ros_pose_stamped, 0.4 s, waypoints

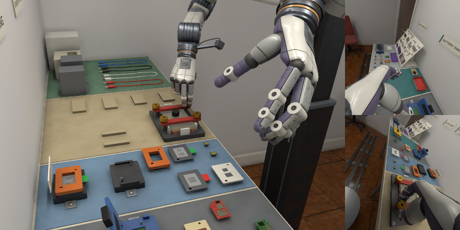R 288 -91 57, -1 0 -100, 51 86 0, 15, tips 10 32 124, 24 60 125, 7 64 125, -10 43 56, -22 42 51. L 447 427 306, 70 -12 -70, -3 -99 13, 96, tips 15 12 123, 21 -106 124, 4 -106 125, -13 -107 122, -28 -104 102. Base. Camera 674 750 480, -33 -83 -46, -93 36 3
right_pose: {position: {x: 0.2879, y: -0.0908, z: 0.0569}, orientation: {x: -0.264, y: -0.965, z: 0.001, w: 0.003}}
right_gripper: {position: 0.0151}
right_thumb: {thumb_x: 0.0099, thumb_y: 0.0318, thumb_z: 0.1236}
right_index: {index_x: 0.0238, index_y: 0.0602, index_z: 0.1245}
right_middle: {middle_x: 0.0074, middle_y: 0.0636, middle_z: 0.1251}
right_ring: {ring_x: -0.0102, ring_y: 0.0430, ring_z: 0.0558}
right_little: {little_x: -0.0220, little_y: 0.0419, little_z: 0.0511}
left_pose: {position: {x: 0.4465, y: 0.4274, z: 0.3063}, orientation: {x: 0.922, y: 0.011, z: 0.380, w: 0.067}}
left_gripper: {position: 0.0960}
left_thumb: {thumb_x: 0.0150, thumb_y: 0.0120, thumb_z: 0.1231}
left_index: {index_x: 0.0211, index_y: -0.1056, index_z: 0.1242}
left_middle: {middle_x: 0.0040, middle_y: -0.1062, middle_z: 0.1253}
left_ring: {ring_x: -0.0126, ring_y: -0.1069, ring_z: 0.1215}
left_little: {little_x: -0.0282, little_y: -0.1044, little_z: 0.1022}
base: {forward: 0.0000, left: 0.0000, turn_left: 0.000}

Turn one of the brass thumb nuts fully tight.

right_pose: {position: {x: 0.2896, y: -0.0910, z: 0.0568}, orientation: {x: -0.278, y: -0.960, z: 0.003, w: 0.003}}
right_gripper: {position: 0.0008}
right_thumb: {thumb_x: 0.0234, thumb_y: 0.0637, thumb_z: 0.1097}
right_index: {index_x: 0.0211, index_y: 0.0467, index_z: 0.1191}
right_middle: {middle_x: 0.0056, middle_y: 0.0477, middle_z: 0.1180}
right_ring: {ring_x: -0.0105, ring_y: 0.0425, ring_z: 0.0560}
right_little: {little_x: -0.0209, little_y: 0.0401, little_z: 0.0518}
left_pose: {position: {x: 0.4471, y: 0.4283, z: 0.3058}, orientation: {x: 0.923, y: 0.012, z: 0.380, w: 0.066}}
base: {forward: 0.0001, left: 0.0004, turn_left: -0.001}
